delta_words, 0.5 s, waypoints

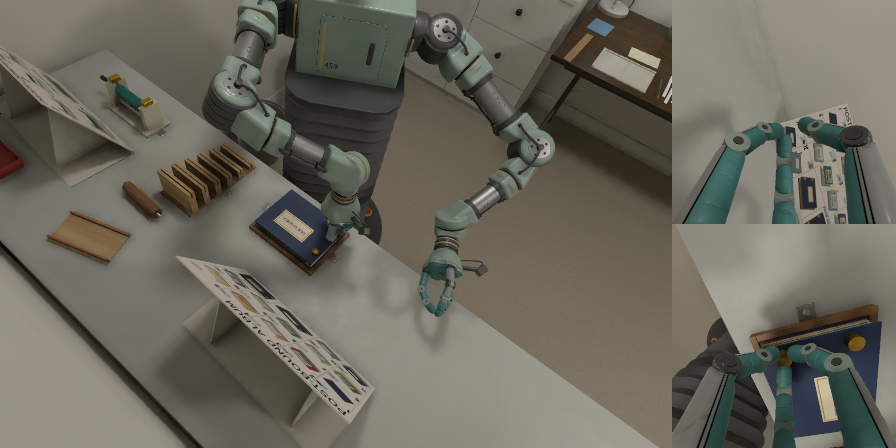R 112 916 605, 0 100 0, -99 0 -12, 12, tips 0 -14 146, 13 6 146, -13 8 146. L 341 879 384, -27 8 -96, 15 -98 -12, 12, tips 0 27 147, 8 -4 147, -5 -3 145. Base. Camera 968, 10 82 56, 99 -12 0

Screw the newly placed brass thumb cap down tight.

R cw 75 close 12t500509496i485495493m511493494 L right 0 tipaway 0 close 2i498500499m501500499 B501500500
